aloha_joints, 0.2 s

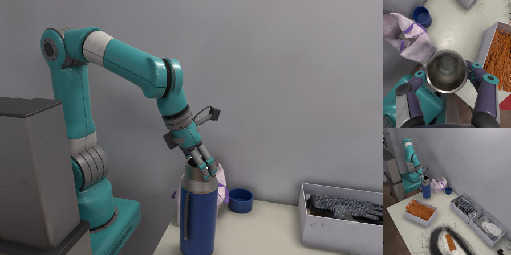R joints 105 -7 113 1 74 1, 52 -313 245, 27 -27 -92, -71 -71 0, 59, tips 0 -38 122, 10 35 123, -10 35 123. Torso joints 438. Camera -531 -458 566, 90 26 -35, 27 -96 0
[1.836, -0.115, 1.978, 0.015, 1.297, 0.017, 0.56, 0.000, -0.038, 0.122, 0.010, 0.035, 0.123, -0.010, 0.035, 0.123, 0.438]

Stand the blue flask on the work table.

[1.840, -0.111, 2.033, 0.044, 1.237, 0.011, 0.41, 0.000, -0.008, 0.116, 0.010, 0.012, 0.118, -0.010, 0.013, 0.119, 0.439]
